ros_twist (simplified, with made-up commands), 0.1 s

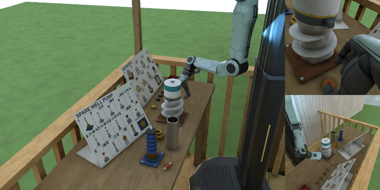R 370 -106 61, -12 38 -92, 95 32 0, 33, tips 21 20 133, 21 93 134, 8 53 90, -13 48 80. Base. Camera 474 1443 994, 8 -86 -50, -100 -7 -4

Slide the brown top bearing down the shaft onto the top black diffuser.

twist: {linear: {x: -0.004, y: -0.004, z: -0.079}, angular: {x: 0.00, y: 0.00, z: 0.00}}
gripper: {position: 0.033}
thumb: {thumb_x: 0.000, thumb_y: 0.000, thumb_z: 0.000}
index: {index_x: 0.000, index_y: 0.000, index_z: 0.000}
middle: {middle_x: 0.000, middle_y: 0.000, middle_z: 0.000}
ring: {ring_x: 0.000, ring_y: 0.000, ring_z: 0.000}
cmd_vel: {linear: {x: 0.000, y: 0.000}, angular: {z: 0.00}}
